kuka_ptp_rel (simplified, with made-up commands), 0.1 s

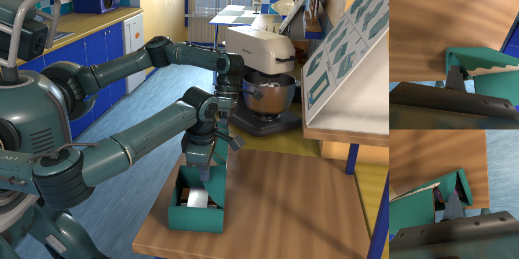R joints 100 21 -84 75 -76 89 -121, 530 -40 159, 2 26 -97, -6 -96 -26, 0. L joints 112 34 -104 74 120 -85 34, 544 161 158, -2 -26 -97, -7 -96 26, 0. Torso joints 328. Base. Camera 672 -836 658, -19 89 -42, 98 21 1

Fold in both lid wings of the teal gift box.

R: GRIP(0.3)
